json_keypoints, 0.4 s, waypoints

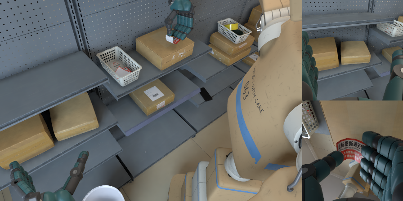R 349 -628 544, 19 45 -87, -70 -55 -44, 35, tips 0 -32 178, 43 28 182, 14 28 182, -14 28 182, -43 28 182. L 675 196 537, 43 -90 -12, -90 -43 3, 156, tips 0 97 180, 43 -93 183, 14 -93 183, -14 -93 183, -43 -93 183. Camera 345 425 1174, 8 -65 -76, -99 -14 2
{"right": {"points": [326.2, -682.4, 648.4, 368.6, -613.0, 556.0, 330.2, -643.2, 531.8], "thumb": [0.0, -32.0, 177.8], "index": [42.7, 28.3, 182.3], "middle": [14.2, 28.3, 182.3], "ring": [-14.2, 28.3, 182.3], "little": [-42.7, 28.3, 182.3]}, "left": {"points": [624.1, 303.8, 550.8, 595.8, 158.1, 539.3, 754.7, 234.4, 533.7], "thumb": [0.0, 96.6, 180.2], "index": [42.7, -93.4, 183.4], "middle": [14.2, -93.4, 183.4], "ring": [-14.2, -93.4, 183.4], "little": [-42.7, -93.4, 183.4]}}

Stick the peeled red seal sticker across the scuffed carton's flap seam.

{"right": {"points": [326.4, -679.7, 648.9, 371.8, -608.0, 558.4, 327.4, -642.9, 530.4], "thumb": [0.0, -37.5, 178.8], "index": [42.7, 31.1, 182.4], "middle": [14.2, 31.1, 182.4], "ring": [-14.2, 30.9, 182.3], "little": [-42.7, 30.0, 182.3]}, "left": {"points": [624.7, 304.4, 550.6, 596.4, 158.6, 539.2, 755.3, 235.0, 533.3]}}
